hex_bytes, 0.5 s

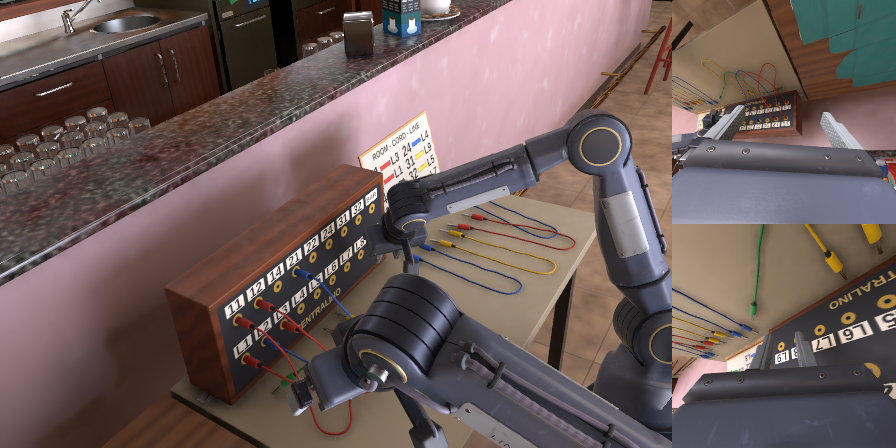R 50 708 1041, -16 82 55, -96 0 -28, 31. L -29 506 495, -27 80 54, -89 0 -45, 110. Base. Camera 832, -4 51 86, 100 8 0

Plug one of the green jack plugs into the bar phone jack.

832512BA29578059C6B6C7FD7FB801800800800000800800800
